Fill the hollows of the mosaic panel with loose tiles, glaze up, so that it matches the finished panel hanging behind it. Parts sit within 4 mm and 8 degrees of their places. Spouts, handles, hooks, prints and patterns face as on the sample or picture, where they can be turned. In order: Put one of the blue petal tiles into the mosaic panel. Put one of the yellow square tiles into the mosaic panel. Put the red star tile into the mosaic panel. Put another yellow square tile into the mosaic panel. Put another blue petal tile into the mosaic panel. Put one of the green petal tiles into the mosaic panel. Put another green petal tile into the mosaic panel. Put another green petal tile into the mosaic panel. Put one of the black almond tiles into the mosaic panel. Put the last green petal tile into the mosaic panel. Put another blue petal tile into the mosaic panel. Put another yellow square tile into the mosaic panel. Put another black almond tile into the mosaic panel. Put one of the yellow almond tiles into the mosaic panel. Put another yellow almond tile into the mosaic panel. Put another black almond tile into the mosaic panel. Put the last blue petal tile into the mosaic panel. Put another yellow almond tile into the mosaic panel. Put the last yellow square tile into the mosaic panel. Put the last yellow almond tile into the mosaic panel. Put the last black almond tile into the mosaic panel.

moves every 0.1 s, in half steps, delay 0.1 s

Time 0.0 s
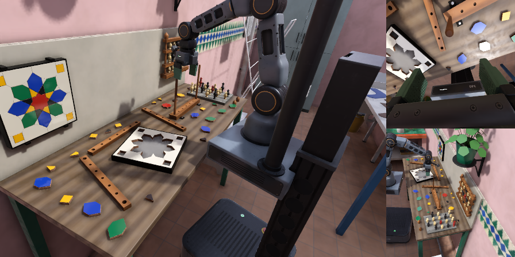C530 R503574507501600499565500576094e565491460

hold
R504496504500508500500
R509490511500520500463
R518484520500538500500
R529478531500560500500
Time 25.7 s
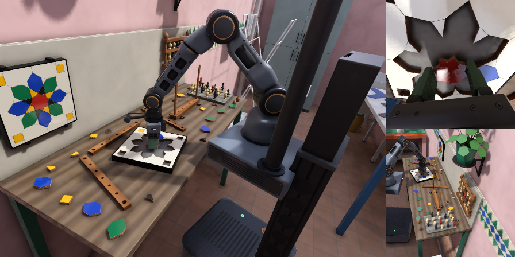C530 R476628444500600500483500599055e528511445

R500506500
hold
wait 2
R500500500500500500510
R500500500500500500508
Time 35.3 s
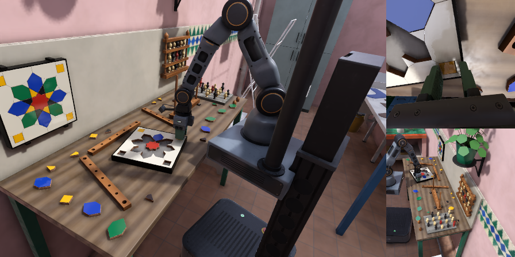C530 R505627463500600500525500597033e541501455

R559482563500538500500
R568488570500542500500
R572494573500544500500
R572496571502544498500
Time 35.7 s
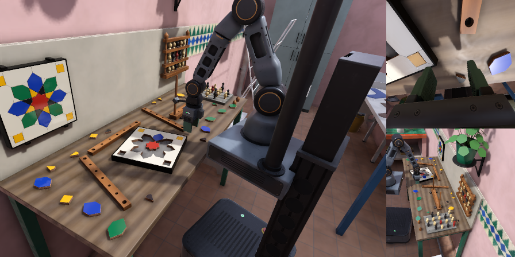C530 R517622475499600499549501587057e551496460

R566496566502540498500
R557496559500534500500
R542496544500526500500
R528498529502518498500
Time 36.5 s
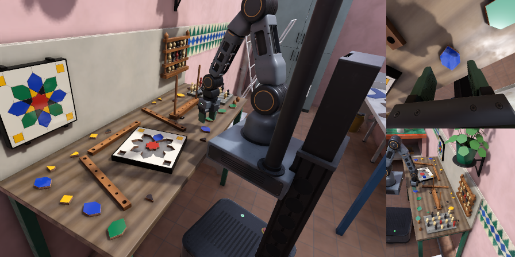C530 R534621493500600500578500563057e560495468

hold
R500518498500504500500
R502538496500508500500
R502542498500508500500
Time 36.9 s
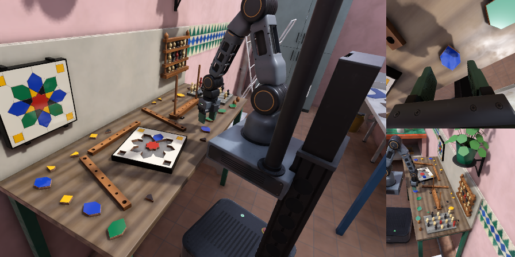C530 R534624493500600500579500561057e557497471

R500534500
R500530500500500500500
R500528500500500500460
R500520500500500500460
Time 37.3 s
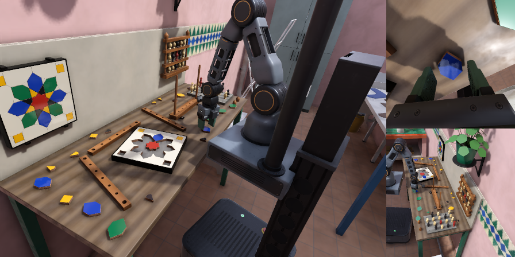C530 R534630492500600500581500559057e553500475

R500510500500500500460
R500504500500500500460
R500502500500500500460
R500502500500500500490
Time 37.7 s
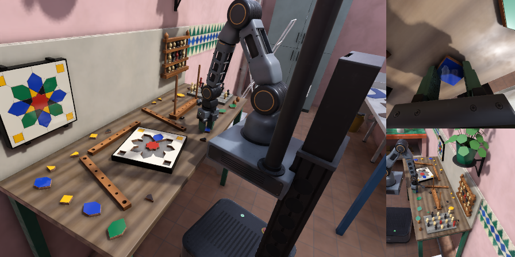C530 R534633492500600500581500559042e551502477

R500502500500500500490
R500502500500500500490
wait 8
R493488491500496500500
R484474478500492500500
R464466457500482500500
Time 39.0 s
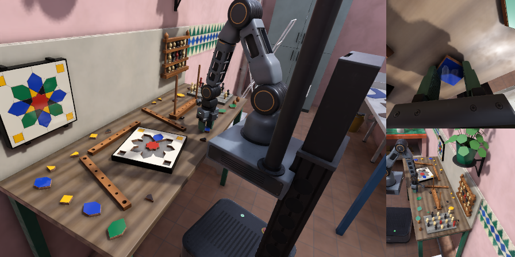C530 R533632491500600500580500561042e551501476

R446466435500474500500
R431472418500468500500
R424478409498466500500
R422488407498464500500
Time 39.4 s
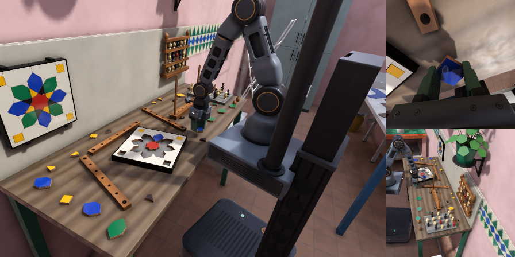C530 R520625474501600501563499577042e550497461

R420496406498462502500
R420500406498462502500
R422500407498464500500
R426500411498466500500
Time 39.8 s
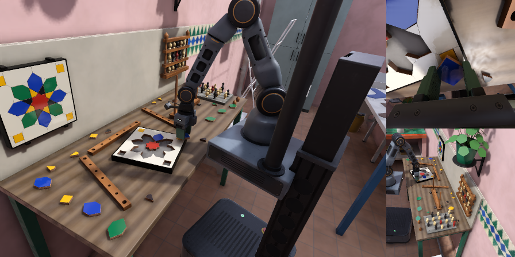C530 R503624454500600501540499592042e542500450

R435502420498468502500
R451508441498476502500
R467512463500484500500
R484508482
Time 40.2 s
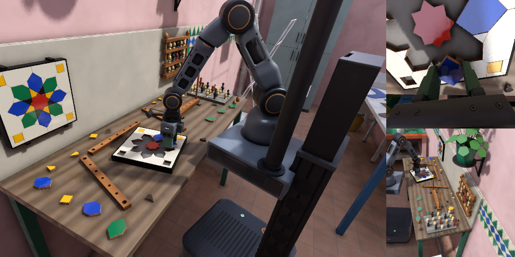C530 R493625442500600500524500597042e538503445

hold
R500500500
hold
hold
R500504502
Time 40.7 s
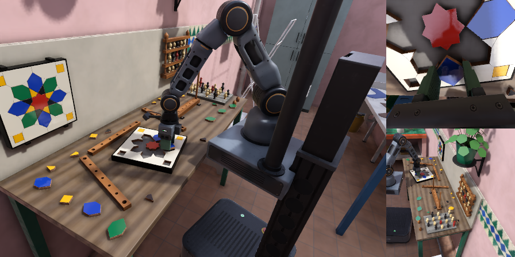C530 R492626441500600500522500598042e536504443

R500510504
R500512502
R502512500
R500508500
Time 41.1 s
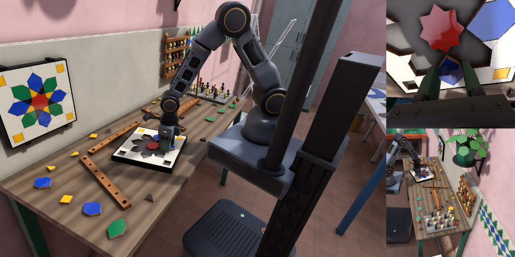C530 R492628441500600500522500598042e534505443

R500506500
hold
hold
hold
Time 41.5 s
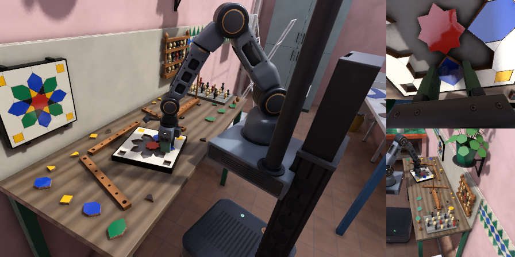C530 R492629441500600500522500598042e533506443

R500500500500500500510
R500500500500500500508
hold
hold
hold
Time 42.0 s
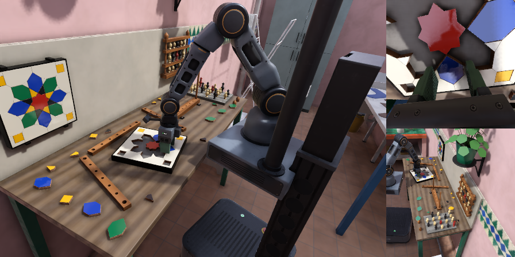C530 R492629441500600500522500598052e533506443

hold
hold
hold
R505488509500506500500
R514474521500512500507
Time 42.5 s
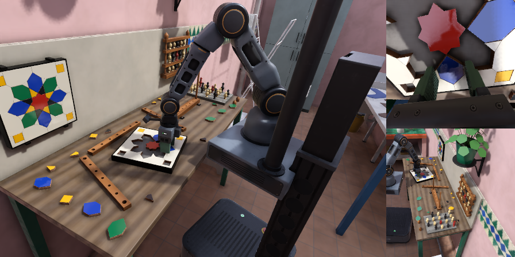C530 R492629441500600500523500597050e533506443

R528470545500524500500
R542476564500538500500
R551478579500546500500
R557478585500550500500
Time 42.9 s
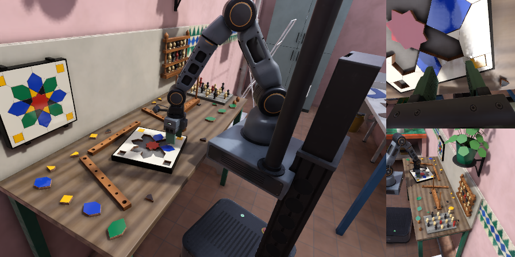C530 R500623454500600500547500588057e542500450

R560484590500552500500
R560492592500554500500
R560498592500554500500
R562500592500552500500
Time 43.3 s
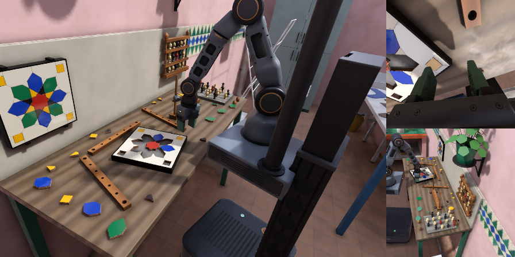C530 R513620473499600499578501563057e551496459

R562500592502552498500
R560500592502554498500
R560500592502554500500
R560500592500552500500
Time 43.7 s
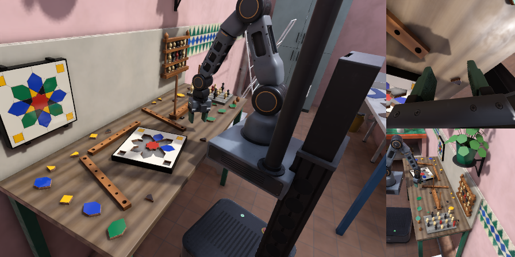C530 R524620490500600500595501533057e555496466

R562500592500552498500
R560500592502554498500
R560500592502554498500
R562502592500552500500
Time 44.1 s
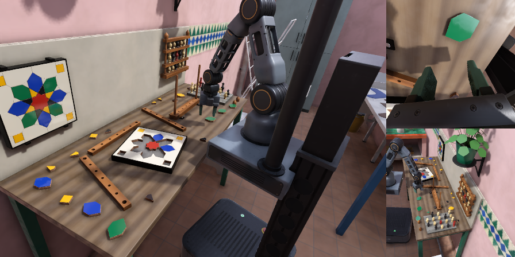C530 R538620512500600500599500488057e562497477

R562504594500552500500
R562508592500554498500
R560516592502554498500
R558520590502552500500
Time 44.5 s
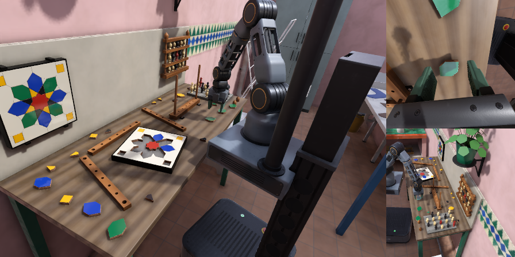C530 R551622532500600500587500451057e568502488

R555522583500548500500
R550520575500544498500
R537516558502532498500
R525510538502522500500
